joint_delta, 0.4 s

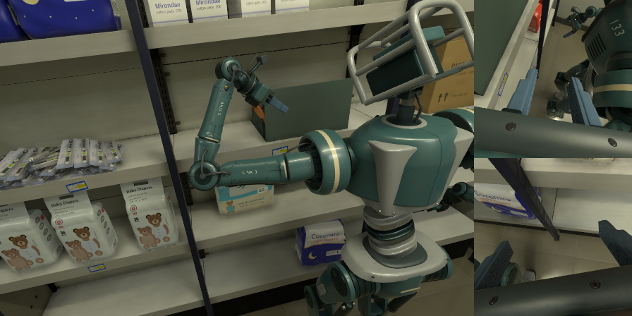R joints -55 17 28 123 63 -45 131, 223 -356 791, 60 23 -77, 35 -94 0, 110. L joints 61 80 2 116 -30 100 -19, 236 266 1339, 9 -76 -65, -99 -11 -1, 40. Torso joints 450. Base. Camera -512 517 1595, 87 -11 -48, -17 -98 -9

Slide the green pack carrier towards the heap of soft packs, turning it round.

R499499500501500500500500 L494501506500501500499500 B505488503
